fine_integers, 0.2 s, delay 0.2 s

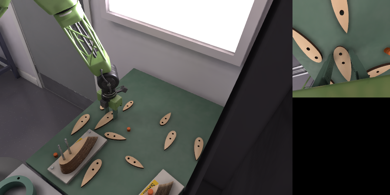R 760 85 3, 0 0 -100, 74 -67 0, 43. Camera 816 -636 827, 11 71 -70, 99 -11 4
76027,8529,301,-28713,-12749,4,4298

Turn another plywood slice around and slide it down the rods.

76014,8368,1497,-29035,-11992,7,3997
